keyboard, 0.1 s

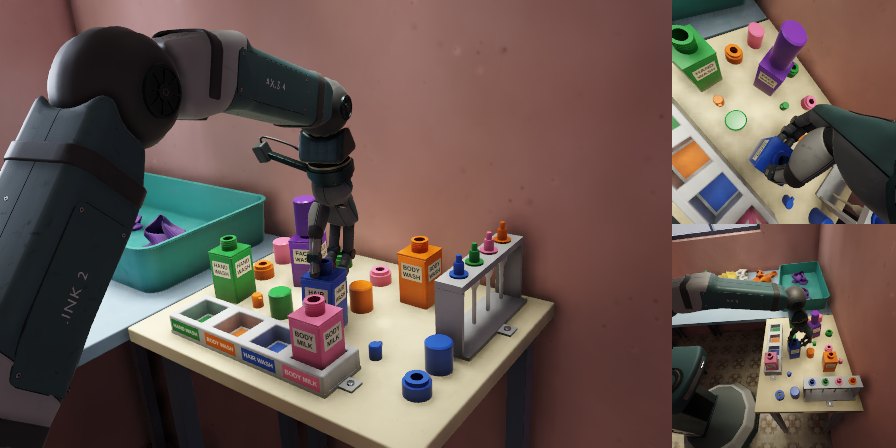R -45 381 819, -24 88 -42, 41 48 77, 38, tips 15 21 124, 24 73 126, 6 74 125. Base. Camera 1269, -3 35 93, 100 7 0

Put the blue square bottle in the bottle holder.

> a2 r16 s2 x15 middle 0 -1 0
